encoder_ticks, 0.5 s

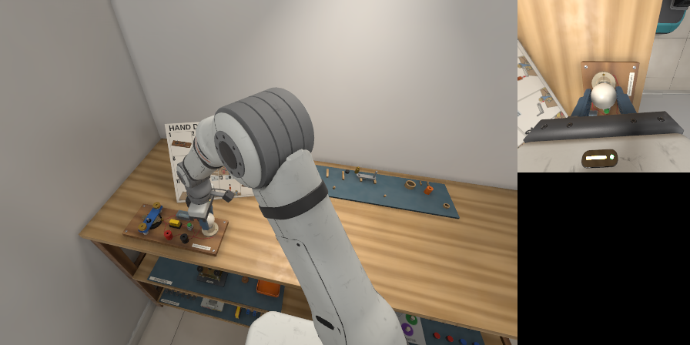R joints -53 37 103 0 40 137, 385 430 82, 0 0 -100, -99 -10 0, 44. Torso joints 556. Base. Camera 3 168 730, 69 16 -71, 23 -97 0
1444,2469,3217,2043,2506,3612,44,556,0,0,2048

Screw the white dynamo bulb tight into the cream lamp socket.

1445,2470,3217,2050,2504,3945,42,556,0,0,2048
